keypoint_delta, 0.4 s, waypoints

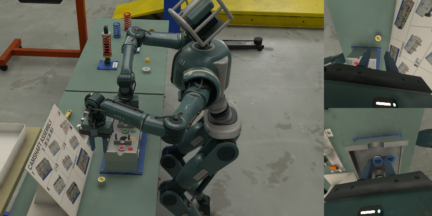R -141 1120 1601, 0 100 0, 100 0 9, 30. L -224 1038 1289, 0 100 0, -98 0 22, 38. Base. Camera 1229, 1 55 84, 100 -2 0

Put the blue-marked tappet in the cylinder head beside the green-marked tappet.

R500501500506501500494501499 B500500500
